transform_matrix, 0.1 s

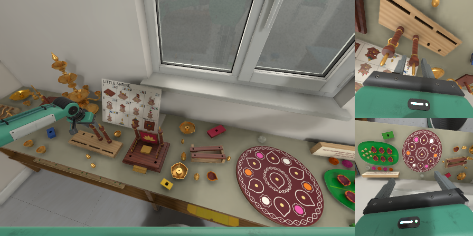R 393 -587 518, 0 0 -100, 0 100 0, 110. L 654 474 154, 30 0 -95, 0 100 0, 41. Base. Head 0 47. Camera 134 0 773, 68 0 -73, 0 -100 0
right matrix: -1.000 0.000 -0.002 0.393 0.000 1.000 0.001 -0.587 0.002 0.001 -1.000 0.518; gripper: 0.110
left matrix: -0.953 -0.005 0.304 0.654 -0.005 1.000 0.000 0.474 -0.304 -0.001 -0.953 0.154; gripper: 0.041
base: 0.000 0.000 0.000
head: 0.001 0.819

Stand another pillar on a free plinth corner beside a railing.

right matrix: -1.000 0.000 -0.001 0.393 0.000 1.000 0.001 -0.587 0.001 0.001 -1.000 0.518
left matrix: -0.952 -0.005 0.307 0.654 -0.005 1.000 0.001 0.473 -0.307 -0.001 -0.952 0.154; gripper: 0.008
head: -0.001 0.819
